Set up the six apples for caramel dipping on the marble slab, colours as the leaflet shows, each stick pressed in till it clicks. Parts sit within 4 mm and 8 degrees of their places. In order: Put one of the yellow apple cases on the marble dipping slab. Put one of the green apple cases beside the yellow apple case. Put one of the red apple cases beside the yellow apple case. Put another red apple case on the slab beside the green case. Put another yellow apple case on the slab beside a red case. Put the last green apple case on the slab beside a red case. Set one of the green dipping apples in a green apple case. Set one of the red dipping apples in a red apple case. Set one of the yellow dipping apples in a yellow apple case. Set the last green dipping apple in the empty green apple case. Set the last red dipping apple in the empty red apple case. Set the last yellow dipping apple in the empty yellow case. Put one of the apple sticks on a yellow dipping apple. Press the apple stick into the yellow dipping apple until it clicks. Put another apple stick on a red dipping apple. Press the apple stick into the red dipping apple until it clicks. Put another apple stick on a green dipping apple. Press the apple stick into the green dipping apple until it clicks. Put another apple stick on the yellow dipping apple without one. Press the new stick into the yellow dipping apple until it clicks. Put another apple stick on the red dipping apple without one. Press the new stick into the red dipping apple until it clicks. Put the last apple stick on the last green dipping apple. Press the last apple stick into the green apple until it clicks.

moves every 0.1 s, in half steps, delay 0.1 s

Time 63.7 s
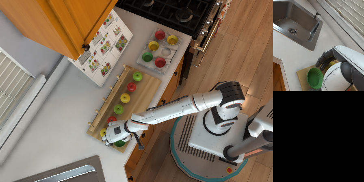C569 R446855311498600500401498485070t521520676i534612678m509612678r486557594l470556584e576758339

Rt500504500i500495500m500495500
Rt500504500
Rt500501500i499500500m501500500
Rt500504500i500499500m500499500r500500499l500500499
Rt500508499i500497499m500497499r500500496l500500496
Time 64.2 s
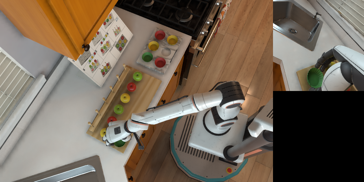C569 R446855311498600500401498485064t521523677i533609678m509608678r486557593l470556584e576758339

Rt501510499i500496500m500496499l501500496
R504484502t501510499i499494500m500494499r500500496l501501496
R504464505r500500496l501501496
R510438515r500501496
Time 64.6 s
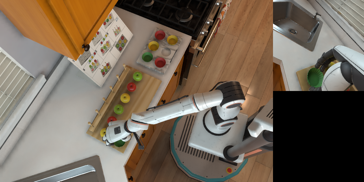C569 R446852311498600500401498485061t522524676i533607678m509607678r486557588l470557579e578758340

R520428531r500501496l500501497
R534446559500498500500i500495499r500501496l500501497
R546476584t500508499m500496499r500501496l500501497
R552494594498498499500i500496499r499501496l500501497
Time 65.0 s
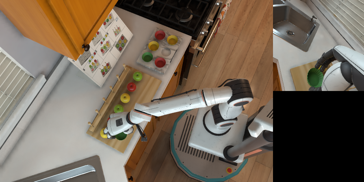C569 R452841323497600500401497484061t522524677i534607678m509607678r486558583l470558575e588757342

R553498596r499501497
R553500596501498498500r499502498l500501498
R553502596l500501499
R553502596501498498500
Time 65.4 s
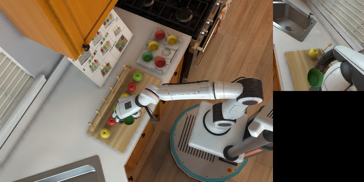C569 R463841344497600499402497483061t521524676i534607678m509607678r486560580l469559572e598757341

R554502599t501509499r500502499
R552500598502498496500
R553502596502498496500
R553502596501498498500
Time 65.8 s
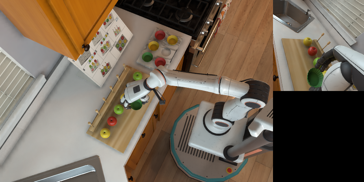C569 R473841362497600499402497481061t522524676i534607678m509607678r486561579l469560572e601757339

R553502596501498498500
R552502598502498496500
R550502597502498496500
R550502597
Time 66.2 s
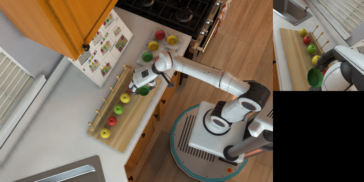C569 R485841386497600499402496479061t522524677i534607678m509607678r486561579l469560572e599757337

R553500596502498496500
R553502596
R551502595
R552502598502498496500
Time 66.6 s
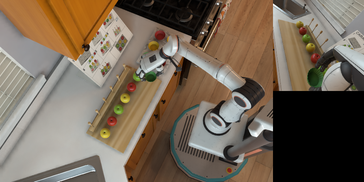C569 R494841404497600499403497478061t522524677i534607678m509607678r486561579l469560572e594757339

R551502595
R553502596501498498500
R553502596501498498500
R552502598
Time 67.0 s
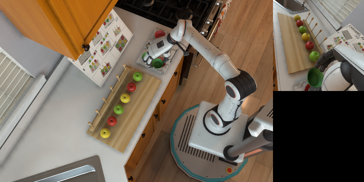C569 R505841425497600499403496476061t522524677i534607678m509607678r486561579l469560572e588757348

R551504595502498496500
R549512590
R543522580501498498500
R528530554
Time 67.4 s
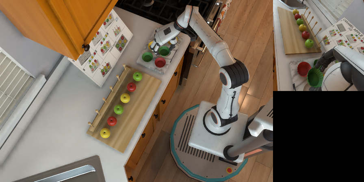C569 R516843446497600499403497475061t522524677i534607678m509607678r486561579l469560572e584759362

R513532523
R504520505
hold
hold
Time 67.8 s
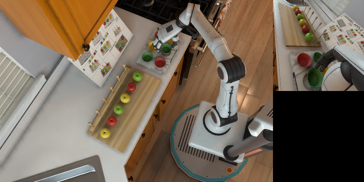C569 R518848451498600499403497474061t522524677i534607678m509607678r486561579l469560572e582761369

hold
hold
hold
R500498496
hold
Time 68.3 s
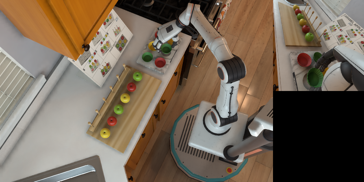C569 R518848451498600499403498474061t522524677i534607678m509607678r486561579l469560572e582761369

hold
R501500498
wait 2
R503518499
R504538500
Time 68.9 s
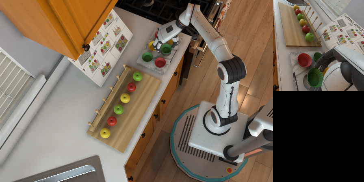C569 R518848451498600499403498474061t522524677i534607678m509607678r486561579l469560572e582761368

R504538500
R501524498
R501510498
hold
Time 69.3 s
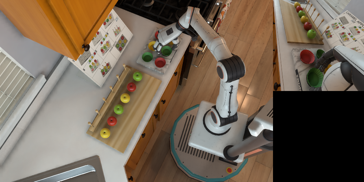C569 R519855451498600499403498474061t522524677i534607678m509607678r486561579l469560572e582762370

hold
R501500498t500507500i500497500m500497500
R501502498t500502500i500499500m500499500
Rt500499500i500501500m500501500
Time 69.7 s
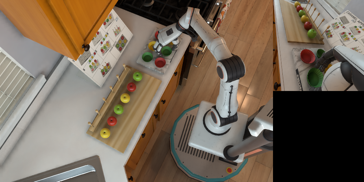C569 R519856451498600499403498474062t522524677i534608678m509607678r486561579l469560572e582762370

Rt500498500i500501500
Rt500498500i500502500m500502500
Rt500497500i500502500m500502500
Rt500494500i500506500m500507500r500499502l500499502
R501498498t500492500i500506500
R501484498t500492500r500497508l501497507
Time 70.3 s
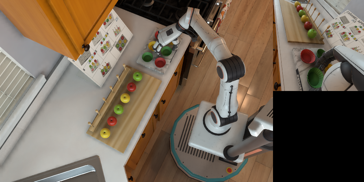C569 R519856451498600499403498474075t521518677i534614678m509615678r486560581l468559573e582762370

R499462497r500498505l502496506
R496430495t500501500r500498509l501498507
R488412489r500499507l501499505
R463430464498502499500r500499506l500501504
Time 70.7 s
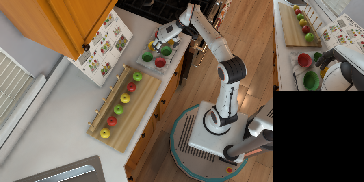C569 R518843450498600500403498475079t521516677i534616678m509616678r486557591l469555582e583760367

R435462440498504499500l501500502
R419486427499506497500l501500501
R416494423501506498500
R416496423500506500500l500500501
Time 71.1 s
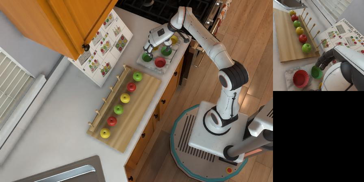C569 R504838437500600499402500478078t521516677i534616678m509616678r486557594l470555584e583759360

R418498424
R418500424501504503500
R418500424501506503500
R420502425499506502500
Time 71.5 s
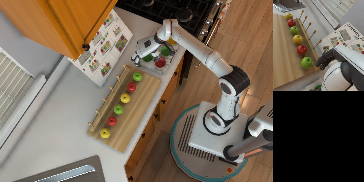C569 R484838419501600500402501482078t521516677i534616678m509616678r486557594l470555585e582758352

R428508434499504502500
R451520456501504503500
R477526476
R493518492
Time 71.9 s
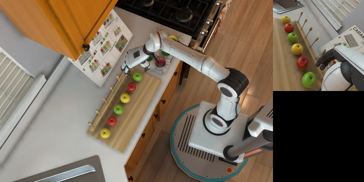C569 R473841408501600500401502485078t521516677i534616678m509616678r486557594l470555585e581758351

hold
hold
R503500499499500502500
hold
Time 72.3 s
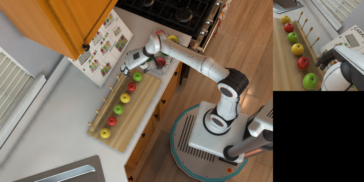C569 R473842408500600500401500485078t521516677i534616678m509616678r486557594l470555585e581758351

R502504501t500503500i500497500m500497500
R502524501t500505500i500495500m500495500
R502546501t500501500i500499500m500499500
R503548499t500505500i499498500m500498500r500500499l501500499
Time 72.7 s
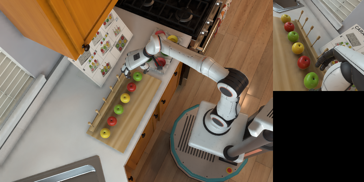C569 R473848408500600500401500485071t522520677i534612678m509612678r486557594l470555585e580758352

R502534501t500502500r500500501l501500500
R503516499t500502500r500501500
Rt500505499i500496499m500496499r500501497l500500498
Rt499500500i500499500m500499500r499500500l499500500
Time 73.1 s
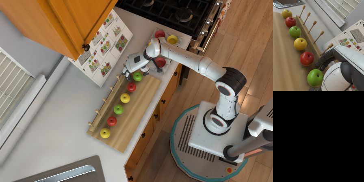C569 R473853408500600500401500485068t522522677i533611678m509611678r486557594l470555585e579758353

Rt500499500m500501500r500500501l500500501
R500498500t500501500i500498500m500498500
R500500500t500508500i500492500m500491500l501500500
Rt500512500i500488500m500488500
Rt500501500i500501500m500501500
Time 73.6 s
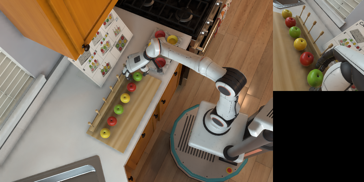C569 R473853408500600500401500485060t521526676i533607678m509607678r486558594l470555585e579758353

Rt500503500i500500499m500500499r500500498l500500499
Rt500507499i500498499m500498499r500500496l501500496
Rt501510499i500494500m500494499r500500496
Rr500500496l501501496
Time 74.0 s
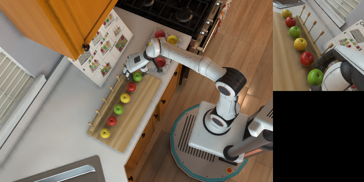C569 R473853408500600500401500485049t521532676i533603677m509602677r486557591l470555582e579758353

Rt501508498i500495499m500495499r500500496l501501496
Rt501509498i499494499m500495499r500500496
Rr499501496l500501497
R501486498r499501496l500501497
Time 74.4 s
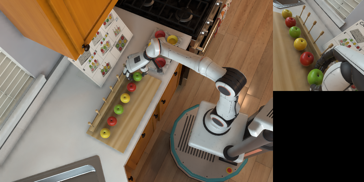C569 R473853408500600500401500485048t522532676i534602678m509601677r486557586l470557578e579758353

R501470498
R502442501r500501496l500501497
R505422507
R516424529500498500500
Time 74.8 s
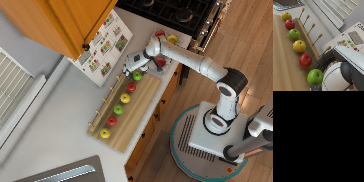C569 R473846408500600500401500485048t522532676i533602678m509601677r486558582l469558574e580758352

R529444556500494500500r499502499l500501499
R538472577498492499500
R542492586498492499500
R542500591500492500500
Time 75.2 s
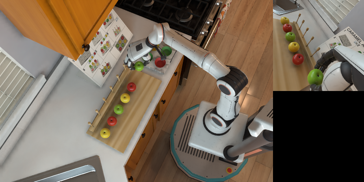C569 R479834421500600500402500481048t522532676i533602678m509601677r485560580l469559573e579759357

R543504589501492498500
R537524574499494497500
R530542559501496498500
R517544532
